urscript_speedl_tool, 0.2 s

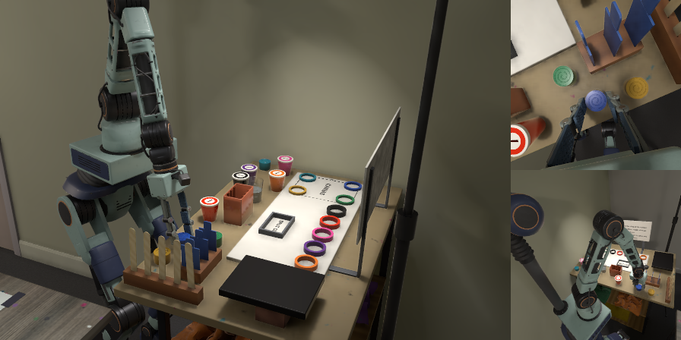R -185 737 1204, 20 97 -13, -54 0 -84, 45. Base. Camera 775, 1 41 91, 100 -2 0

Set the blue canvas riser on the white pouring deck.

speedl(in_tool([0.000, 0.000, 0.000, 0.00, 0.00, 0.00]), a=5)
rq_move(188)
set_base([0.000, 0.000, 0.00])
